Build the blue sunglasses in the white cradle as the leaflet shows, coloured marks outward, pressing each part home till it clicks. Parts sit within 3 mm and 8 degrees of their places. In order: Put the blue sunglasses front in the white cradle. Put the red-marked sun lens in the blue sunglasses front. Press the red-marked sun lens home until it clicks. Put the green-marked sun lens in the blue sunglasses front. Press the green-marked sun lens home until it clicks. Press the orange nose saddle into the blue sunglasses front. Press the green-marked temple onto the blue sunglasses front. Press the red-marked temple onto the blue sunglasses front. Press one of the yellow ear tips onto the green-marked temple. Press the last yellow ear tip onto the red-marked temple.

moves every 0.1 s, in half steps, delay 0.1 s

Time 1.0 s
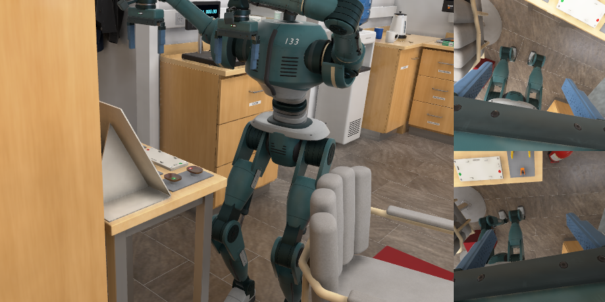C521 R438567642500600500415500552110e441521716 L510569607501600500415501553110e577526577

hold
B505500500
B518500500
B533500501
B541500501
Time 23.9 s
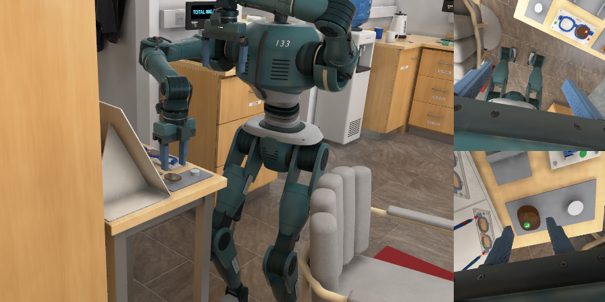C521 R470629554500600500568500573052e446565624 L501569592501600500415501553110e568526563

R498520501500496500500
R498530501500496500500
R498532501500496500500
R498526501
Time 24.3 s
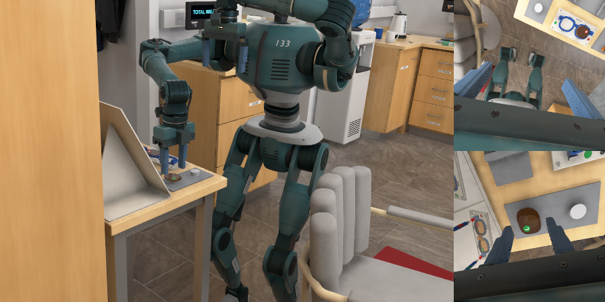C521 R470633554500600500567500574052e446567624 L501569592501600500415501553110e568526563

R500520500
hold
R500504500
hold
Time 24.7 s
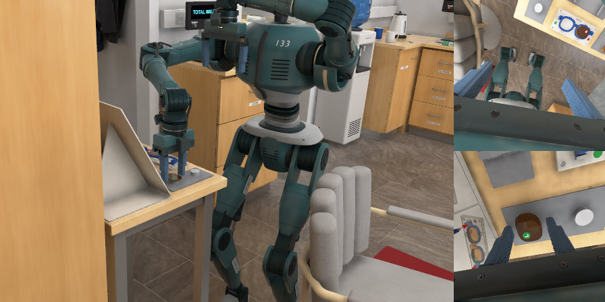C521 R470637554500600500566500575052e447570624 L501569592501600500415501553110e568526563

R500500500500500500460
R500500500500500500460
R500500500500500500460
R500500500500500500460
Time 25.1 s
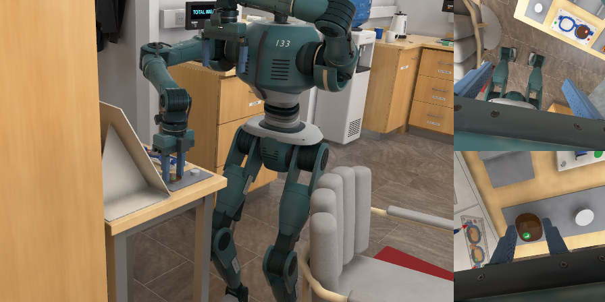C521 R470637554500600500566500575041e447570624 L501569592501600500415501553110e568526563

hold
hold
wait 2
R499480506
R497464517
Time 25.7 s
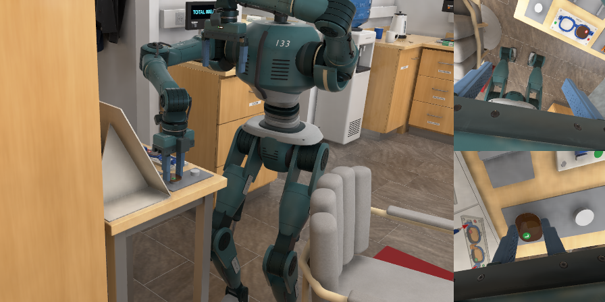C521 R470637554500600500566500575036e447570624 L501569592501600500415501553110e568526563

R491462547
R484476579
R478488598
R479498602
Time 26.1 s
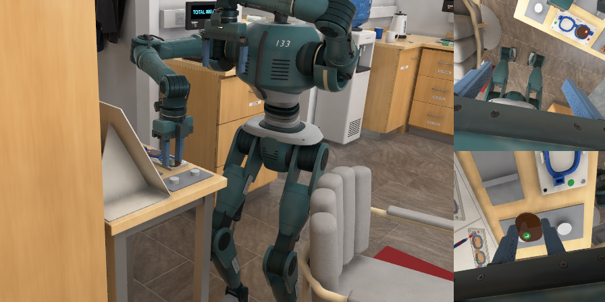C521 R468630563499600499566501575036e438565631 L501569592501600500415501553110e568526562

R479504602
R480508594
R486518571
R492526542
